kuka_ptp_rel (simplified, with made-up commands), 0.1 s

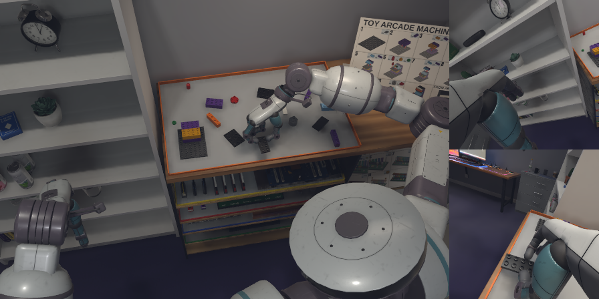R joints 119 57 -77 106 119 -67 -22, 657 -142 49, -29 14 -95, 30 95 5, 13, tips 24 35 133, 26 81 136, 9 55 79. L joints 52 92 22 120 91 -90 31, 561 473 275, 0 0 -100, -100 0 0, 119, tips 21 14 152, 30 -130 154, 6 -130 154. Torso joints 268. Camera 28 340 1183, 49 -26 -83, -47 -88 0

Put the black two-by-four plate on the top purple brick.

R: PTP_REL {A1 0.43, A2 0.08, A3 -0.49, A4 1.28, A5 -2.75, A6 2.40, A7 5.15}
R: GRIP(0.0)
L: PTP_REL {A1 0.04, A2 -0.05, A3 0.03, A4 0.03, A5 -0.02, A6 -0.07, A7 0.01}
